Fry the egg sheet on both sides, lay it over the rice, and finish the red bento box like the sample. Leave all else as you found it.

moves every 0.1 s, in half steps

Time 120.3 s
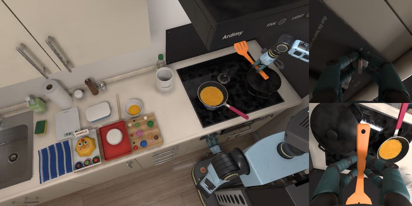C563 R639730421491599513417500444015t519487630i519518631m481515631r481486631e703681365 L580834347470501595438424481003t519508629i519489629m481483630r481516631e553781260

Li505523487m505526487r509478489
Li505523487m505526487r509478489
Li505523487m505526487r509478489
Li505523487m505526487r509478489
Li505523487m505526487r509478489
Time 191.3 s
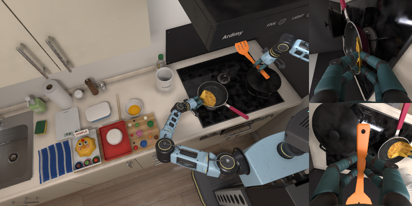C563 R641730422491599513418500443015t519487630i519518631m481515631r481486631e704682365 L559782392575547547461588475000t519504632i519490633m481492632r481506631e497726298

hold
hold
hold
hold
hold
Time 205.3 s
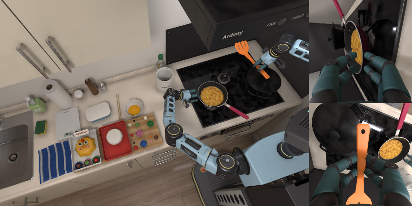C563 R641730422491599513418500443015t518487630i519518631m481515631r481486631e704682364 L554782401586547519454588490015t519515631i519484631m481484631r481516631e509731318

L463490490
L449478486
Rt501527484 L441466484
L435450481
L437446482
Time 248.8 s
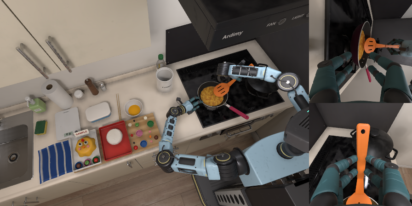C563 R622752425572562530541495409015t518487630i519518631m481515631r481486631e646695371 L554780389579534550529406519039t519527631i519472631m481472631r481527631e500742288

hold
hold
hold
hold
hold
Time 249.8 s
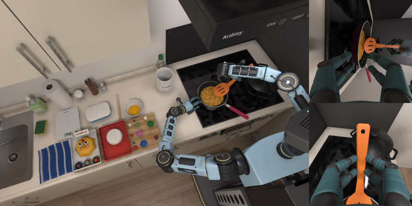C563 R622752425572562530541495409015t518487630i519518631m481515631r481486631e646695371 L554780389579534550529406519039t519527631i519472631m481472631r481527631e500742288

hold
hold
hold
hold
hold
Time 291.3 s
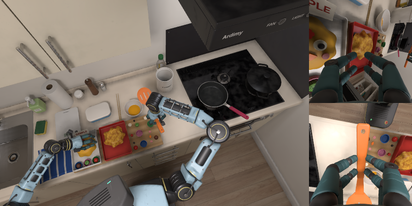C563 R486747348500600500411500454015t519487630i519518631m481515631r481486631e552688309 L388764322561573532565431533016t519516631i519484631m481484631r481516631e333723230

L404414481491502512500
L396416487491502515500
L392418489490500518500
L389420488489500521500e499474514
L397424488491500520500e499474522
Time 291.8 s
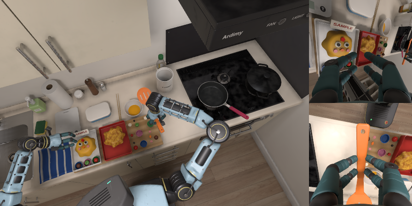C563 R486747348500600500411500454015t518487630i519518631m481515631r481486630e552688309 L365747319552581527572441537016t519516631i519484631m481484631r481516631e332718229

L427444491492500514500e499482522
Le502492515
hold
hold
hold
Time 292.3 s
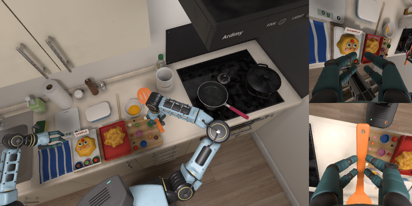C563 R486747348500600500411500454015t518487630i519518631m481515631r481486630e552688309 L356740318547585524575447539016t519516631i519484631m481484631r481516631e333715231

hold
hold
hold
hold
hold
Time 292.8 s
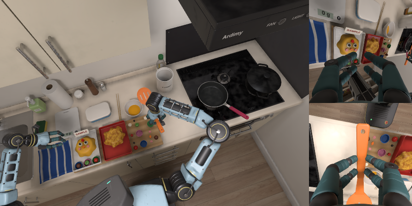C563 R486747348500600500411500454015t518487630i519518631m481515631r481486630e552688309 L356740318547585524575447539016t519516631i519484631m481484631r481516631e333715231

hold
hold
hold
hold
hold
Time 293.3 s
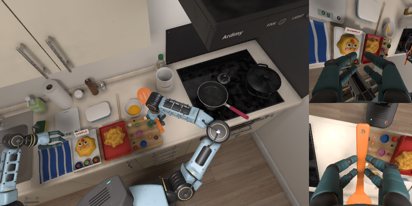C563 R486747348500600500411500454015t518487630i519518631m481515631r481486630e552688309 L356740318547585524575447539016t519516631i519484631m481484631r481516631e333715231

hold
hold
R515518502 Lt500508500i500492500m500492500r500508500
R533542508500498500500 Lt500520500i500480500m500480500r500520500
R554572516500496500500e535554495 Lt500530500i500469500m500469500r500531500
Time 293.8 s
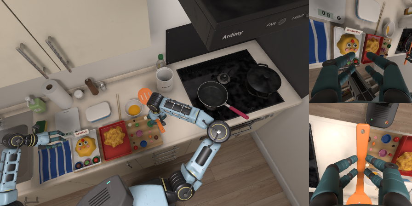C563 R488750348500600500411500453015t518487630i519518631m481515631r481486630e554690309 L356740318547585524575447539032t519525632i519477631m481477632r481523631e333715231

R569590521500494500500 Lt500527499i500471499m500472499r500528500
R577602523500494500500 Li500481499m500481499
R580604524e540566485
R572606522503496501500e533556485 L501498497
R563604518503496501500e521554492 Lr500502500
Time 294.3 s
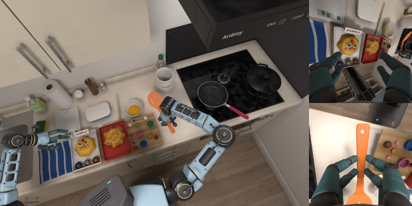C563 R503771354500600500413499450015t518487630i519518631m481515631r481486630e562703306 L356740318547585524575447539086t519551631i519449631m481449631r481550631e333715231

R544602511502496499500e511544498
R528598507
R514592503
R506584501
R501570497
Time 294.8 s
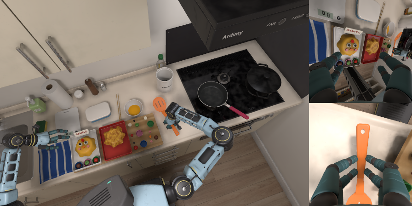C563 R510792356500600500414500449015t518487630i519518631m481515631r481486630e563711307 L356740318547585524575447539086t519551631i519449631m481449631r481551631e333715231

R501554497
R501538497501500502500
R501524497e498516504
R501512497
hold
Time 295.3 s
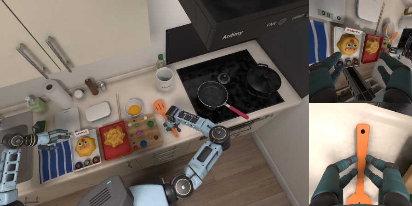C563 R510801356500600500414500449015t518487630i519518631m481515631r481486630e561714308 L356740318547585524575447539086t519551631i519449631m481449631r481551631e333715231

hold
hold
hold
R500500500
R501500502
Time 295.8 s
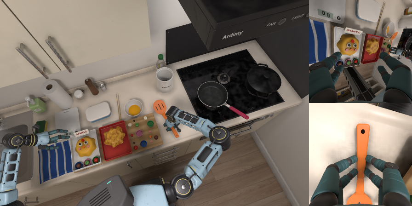C563 R510801356500600500414500449015t518487630i519518631m481515631r481486630e561715308 L356740318547585524575447539086t519551631i519449631m481449631r481551631e333715231

hold
hold
hold
hold
hold
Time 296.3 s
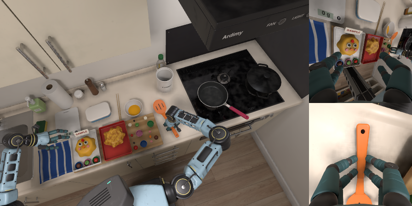C563 R510801356500600500414500449015t518487630i519518631m481515631r481486630e561715308 L356740318547585524575447539086t519551631i519449631m481449631r481551631e333715231

hold
hold
hold
hold
Rt500516492i500474487m500473486r500525487
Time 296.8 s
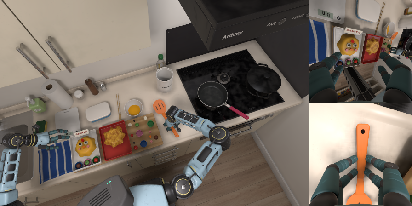C563 R510801356500600500414500449015t518487630i519518631m481515631r481486630e561715308 L356740318547585524575447539086t519551631i519449631m481449631r481551631e333715231

Rt500502499i500497499m500497499r500502499
Rt500498500i500502500m500502500r500498500
Rt500497500i500504500m500504500r500496500
Rt500490500i500508500m500508500r500491500
Rt500485500i500512500m500513500r500487500
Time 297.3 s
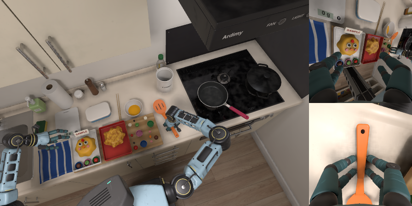C563 R510801356500600500414500449025t518482631i519523631m481520631r481481631e561715308 L356740318547585524575447539086t519551631i519449631m481449631r481551631e333716231

Rt500489500i500507500m500509500r500490500
Rt500495500i500502500m500504500
hold
hold
R501488497
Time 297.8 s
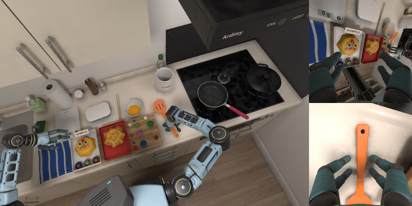C563 R510801356500600500414500449042t518471631i519529631m481529631r481471631e561715308 L356740318547585524575447539086t519551631i519449631m481449631r481551631e333715231

R501464497
R502430499
R504394500
R509370504502510503500
R518364510505528511500
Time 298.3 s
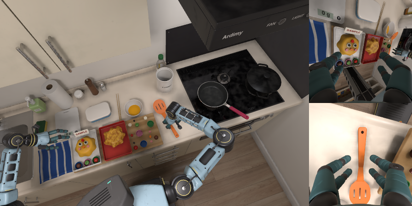C563 R510788356500600500414500449042t518471631i519529631m481529631r481471631e565712305 L356740318547585524575447539086t519551631i519449631m481449631r481551631e333715231

R527364514507548519500
R534364517510560527500
R537362515511566533500
R537362510513568537500
R536362506512568539500
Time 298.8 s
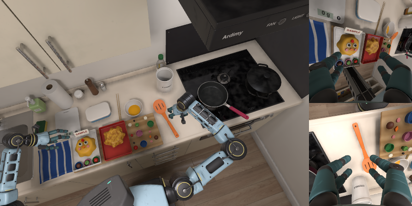C563 R516756360482598512402483488042t518471631i519529631m481529631r481471631e573711293 L356740318547585524575447539086t519551631i519449631m481449631r481551631e333716231

R539362502513566541500
R538362498514566543500
R541362494514564543500
R541362491516564544500
R542362488517562546500
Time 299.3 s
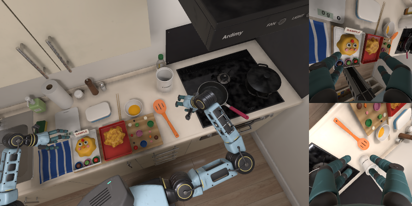C563 R524726360464586536417453530042t518471631i519529631m481529631r481471631e578714282 L356740318547585524575447539086t519551631i519449631m481449631r481551631e333716231

R542364484517562546500e509518473 Le499500503
R544364480518560548500
R546364476519558550500
R547364473520558551500
R548366471519556554500
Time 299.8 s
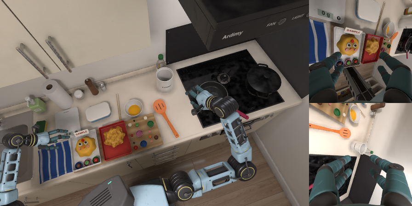C563 R532699358459568561453427550042t518471631i519529631m481528631r481471631e580717277 L356740318547585524575447539086t519551631i519449631m481449631r481551631e333716231

R548368468520554556500
R551368464521550557500
R551370461524548558500
R554370458525546560500
R554372455526544561500
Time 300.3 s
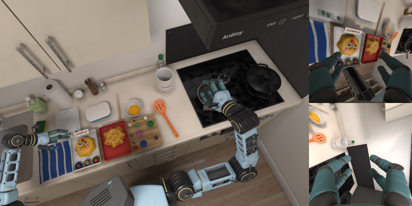C563 R544668350466538586512411544042t518471631i519529631m481528631r481471631e580716276 L356740318547585524575447539086t519551631i519449631m481449631r481551631e333716231

R555374452527540563500
R556378449528538565500
R556382447529534567500
R558384446532532567500
R560388445534528566500
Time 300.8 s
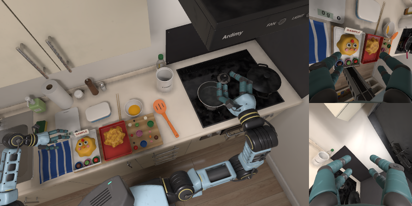C563 R557641340481506598562423517042t518471631i519529631m481528631r481471631e580712278 L356740318547585524575447539086t519551631i519449631m481449631r481551631e333716231

R561392442535526568500
R561396442536524567500
R559400440539520568500
R558404441541518566500e495476508
R558408441542516568500e495474503
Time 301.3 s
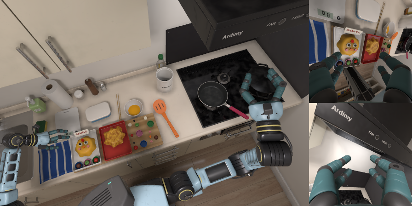C563 R570618328502476597592462489042t518471631i519529631m481528631r481471631e578707281 L356740318547585524575447539086t519551631i519449631m481449631r481551631e333715231

R551418445540512562500
R542436453536510551500
R528456469527506533500
R516476483516504518500
R506488491
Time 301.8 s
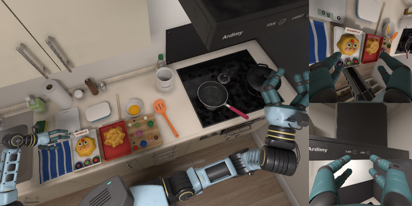C563 R579605320519458589598499479042t518471631i519529631m481528631r481471631e577703281 L356740318547585524575447539086t519551631i519449631m481449631r481551631e333715231

hold
hold
hold
hold
hold
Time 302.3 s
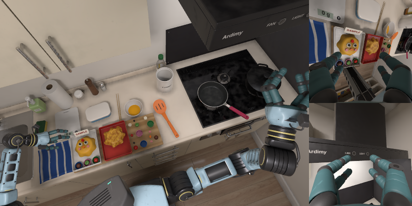C563 R579605319520458588598500478042t518471631i519529631m481528631r481471631e577703281 L356740318547585524575447539086t519551631i519449631m481449631r481551631e333715231

hold
R501500497
hold
hold
hold
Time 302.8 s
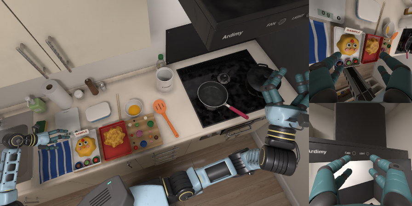C563 R579605319520458588598500478042t518471631i519529631m481528631r481471631e577703281 L356740318547585524575447539086t519551631i519449631m481449631r481551631e333715231

hold
R502498499
R508488514
R514474531
R526458554
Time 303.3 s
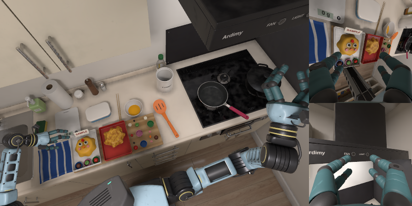C563 R580603322520458588598500478042t518471631i519529631m481528631r481471631e577701282 L356740318547585524575447539086t519551631i519449631m481449631r481551631e333715231

R532446572
R537440580
R533442581
R523454575
R509470567
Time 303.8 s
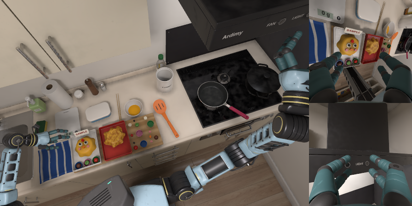C563 R587592339519458589598500479042t518471631i519529631m481528631r481471631e571690288 L356740318547585524575447539086t519551631i519449631m481449631r481551631e333715231

R499484552
R494494536e494494506
R495498519
hold
hold
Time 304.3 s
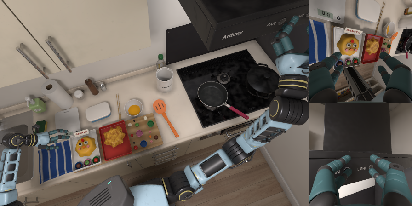C563 R586590348520458589598500478042t518471631i519529631m481528631r481471631e569688290 L356740318547585524575447539086t519551631i519449631m481449631r481551631e333715231

hold
hold
hold
hold
hold
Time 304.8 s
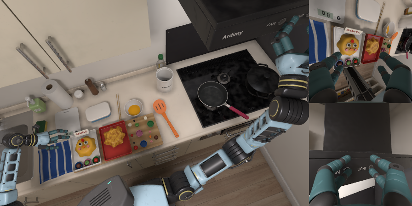C563 R586590348520458588598500478042t518471631i519529631m481528631r481471631e569688290 L356740318547585524575447539086t519551631i519449631m481449631r481551631e333715231

R499498494
hold
hold
hold
hold
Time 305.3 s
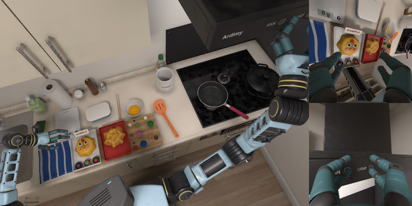C563 R586590347520458588598500478042t518471631i519529631m481528631r481471631e569688290 L356740318547585524575447539086t519551631i519449631m481449631r481551631e333715231

hold
R502500499
R499500503
R499500506
R497498507
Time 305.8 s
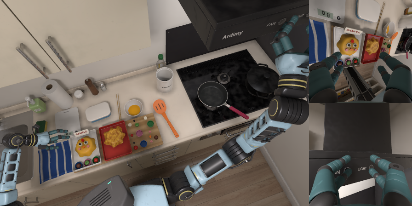C563 R586590348520458588598500478042t518471631i519529631m481528631r481471631e569688290 L356740318547585524575447539086t519551631i519449631m481449631r481551631e333715231

R495498508
R495498508
R495500508
R497500507
R496500509
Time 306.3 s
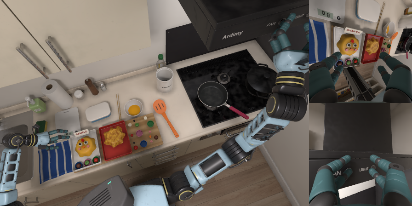C563 R585590350520458588598500478042t518471631i519529631m481528631r481472631e568688291 L356740318547585524575447539086t519551631i519449631m481449631r481551631e333715231

R497500511
R497500514r500499501
R496500517
R501500502r500496502
Rr500494502
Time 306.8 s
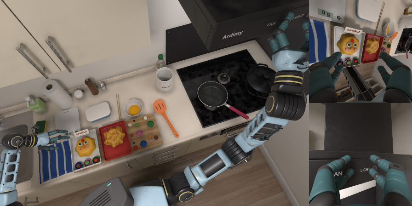C563 R584589350520458588598500478042t518471631i519529631m481528631r481476630e568688291 L356740317547585524575447539086t519551631i519449631m481449631r481551631e333715231

Rr500493502
Rr500493502
Rr500492502
R500500504
R501500502r500492501
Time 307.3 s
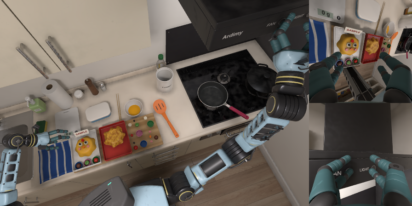C563 R585590350520458588598500478042t518471631i519529631m481528631r481474631e568688291 L356740317547585524575447539086t519551631i519449631m481449631r481551631e333715231

R506500487r500492501
R511504465r500491501
R520518434
R529538405r500499500
R532564396r500504499
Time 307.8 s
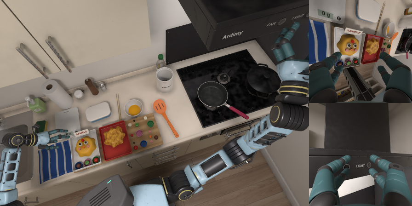C563 R587592344520458588598500478042t518471631i519529631m481528631r481466632e571692288 L356740318547585524575447539086t519551631i519449631m481449631r481551631e333715231

R530578407r500505499
R520564441
hold
R500510493
Rr500501500
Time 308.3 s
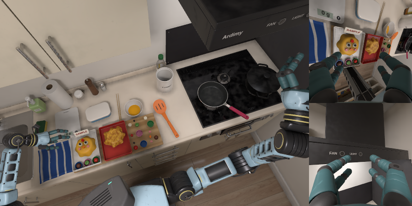C563 R592604330520457588598500478042t518471631i519529631m481528631r481470631e577703282 L356740318547585524575447539086t519551631i519449631m481449631r481551631e333715231

hold
hold
hold
R501500494
R501500494
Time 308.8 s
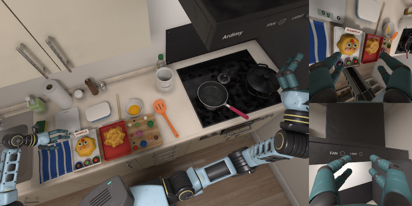C563 R592604330520458588598500478042t518471631i519529631m481528631r481471631e577703282 L356740318547585524575447539086t519551631i519449631m481449631r481551631e333715231

hold
R501498494
hold
hold
hold
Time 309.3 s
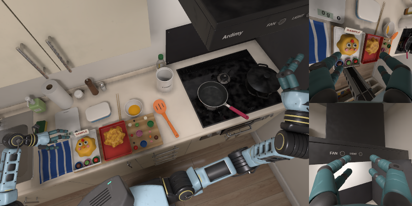C563 R592604329520458588598500478042t518471631i519529631m481528631r481471631e577703282 L356740318547585524575447539086t519551631i519449631m481449631r481551631e333715231

hold
hold
hold
hold
hold
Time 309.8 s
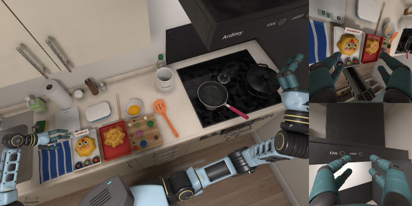C563 R592604329520458588598500478042t518471631i519529631m481528631r481471631e577703282 L356740318547585524575447539086t519551631i519449631m481449631r481551631e333715231

hold
hold
R480510503494496490500t500490500i500510500m500510500r500490500
R459524509486490478500t500478500i500522500m500522500r500478500
R426546517478482460500i500521500m500521500r500479500
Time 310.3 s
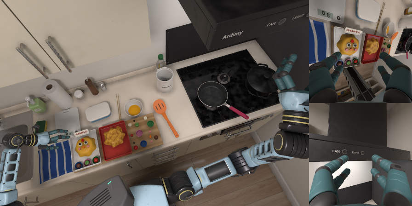C563 R589605330516460590598494480060t518461631i519537632m481537632r481463632e577704282 L356740318547585524575447539086t519551631i519449631m481449631r481551631e333715231

R406562523470474448500
R392576526467470438500
R386582525467466435500
R386588525468464433500
R387590522469462434500
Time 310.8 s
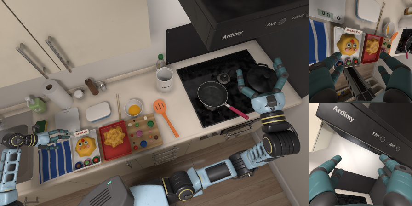C563 R566621336483481597587452506086t518449631i519551631m481551631r481449631e579708280 L356740318547585524575447539086t519551631i519449631m481449631r481551631e333715231

R389592521471460433500m500501500
R388594520472458435500
R389596519475456436500
R390598516477454436500
R393600514477452436500
